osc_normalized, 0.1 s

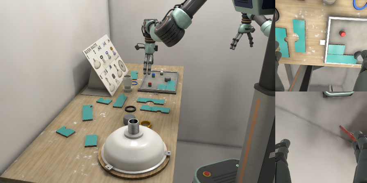R 432 -236 204, 0 0 -100, 0 100 0, 126, tips 0 -75 146, 12 74 147, -12 74 147. L 360 438 160, -1 2 -100, 87 -50 -2, 126, tips 0 89 137, 12 -88 138, -12 -88 138. Base. Camera -863 907 643, 86 -28 -43, -31 -95 -1

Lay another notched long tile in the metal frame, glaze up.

[0.000, 0.000, 0.000, 0.000, 0.000, 0.000, -1.00, 0.000, 0.000, 0.000, 0.000, 0.000, 0.000, 0.000, 0.000, 0.000, -0.029, 0.164, -0.002, 0.000, 0.000, 0.000, -1.00, 0.000, 0.000, 0.000, 0.000, 0.000, 0.000, 0.000, 0.000, 0.000, 0.000, 0.000, 0.000]
